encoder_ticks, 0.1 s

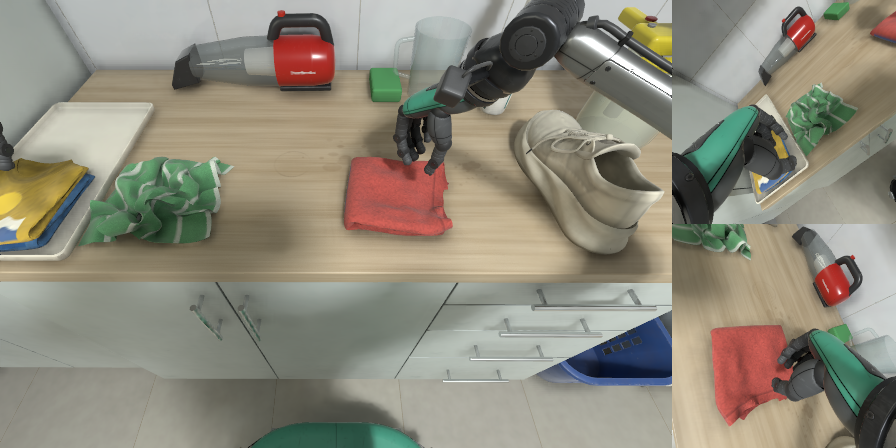R joints 70 49 -58 108 70 -76 12, 506 -127 958, -10 -8 -99, 76 64 -13, 23, tips 15 28 125, 21 66 125, 4 66 125, -13 66 122, -28 68 110. L joints 75 114 -54 134 97 -60 17, 371 363 1060, -1 0 -100, -99 15 1, 17, tips 15 -24 124, 15 -69 125, 7 -43 74, -10 -40 66, -21 -39 60. Torso joints 248. Base. Head 0 46. Camera 131 0 1292, 60 0 -80, 0 -100 0
2846,2605,1386,3280,2849,1178,2188,23,15,28,125,21,66,125,4,66,125,-13,66,122,-28,68,110,2900,3346,1433,3573,3153,1369,2245,17,15,-24,124,15,-69,125,7,-43,74,-10,-40,66,-21,-39,60,248,0,0,2048,2049,2570

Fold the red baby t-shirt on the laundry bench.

2862,2598,1362,3293,2824,1166,2261,15,15,33,125,21,61,125,4,61,125,-13,61,122,-28,62,110,2899,3346,1431,3573,3150,1372,2246,17,15,-25,124,14,-69,125,6,-43,73,-10,-40,66,-21,-39,60,249,0,0,2048,2049,2570
